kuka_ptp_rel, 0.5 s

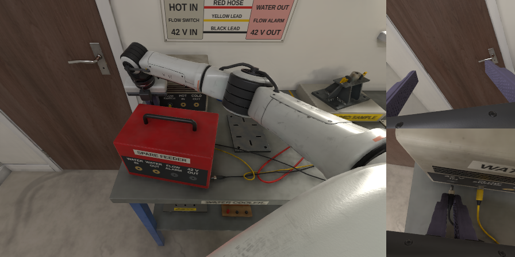R joints 77 11 -72 48 -127 84 65, 686 -169 921, 30 -17 -94, -50 -87 0, 11. L joints 79 70 -11 137 -108 90 28, 424 291 1395, 98 -13 -15, -17 -93 -31, 128. Torso joints 395. Base. Head -29 46. Camera 141 -39 1365, 61 -34 -72, -48 -87 0

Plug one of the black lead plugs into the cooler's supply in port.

R: PTP_REL {A1 1.20, A2 -3.16, A3 0.23, A4 -9.05, A5 0.53, A6 -3.04, A7 -4.83}
R: GRIP(0.1)
L: PTP_REL {A1 0.08, A2 -0.27, A3 -0.40, A4 -0.13, A5 -0.35, A6 0.02, A7 -0.06}
